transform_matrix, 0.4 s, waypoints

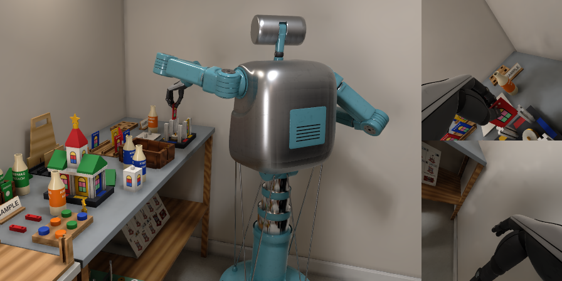R 249 -350 0, -9 0 -100, 100 0 -9, 96, tips 15 -12 123, 21 106 124, 4 106 125. L 584 216 175, 6 3 -100, -74 -67 -7, 0, tips 16 -38 124, 22 -53 125, 3 -52 125. Base. Camera -1279 1075 664, 82 -48 -31, -49 -87 4
right matrix: 0.000 0.996 -0.092 0.249 1.000 0.000 0.001 -0.350 0.001 -0.092 -0.996 0.000; gripper: 0.096; thumb: 0.015 -0.012 0.123; index: 0.021 0.106 0.124; middle: 0.004 0.106 0.125
left matrix: 0.670 -0.740 0.060 0.584 -0.742 -0.670 0.034 0.216 0.015 -0.068 -0.998 0.175; gripper: 0.000; thumb: 0.016 -0.038 0.124; index: 0.022 -0.053 0.125; middle: 0.003 -0.052 0.125
base: 0.000 0.000 0.000

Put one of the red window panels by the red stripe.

left matrix: 0.663 -0.746 0.060 0.584 -0.748 -0.663 0.025 0.216 0.021 -0.061 -0.998 0.149; thumb: 0.016 -0.047 0.121; index: 0.020 -0.048 0.123; middle: 0.004 -0.048 0.123
